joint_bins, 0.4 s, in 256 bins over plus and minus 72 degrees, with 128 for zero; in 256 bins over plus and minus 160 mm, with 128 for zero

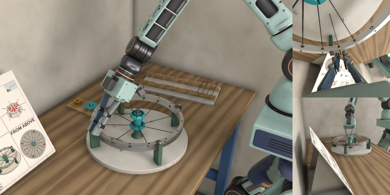R joints -4 42 17 108 65 19 -114, 543 294 117, 23 55 -81, -93 38 0, 13. Torso joints 357. Base. Camera -19 967 752, 42 -75 -51, -86 -51 3

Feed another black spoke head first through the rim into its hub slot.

141 124 134 138 133 128 116 24 128 128 128 128
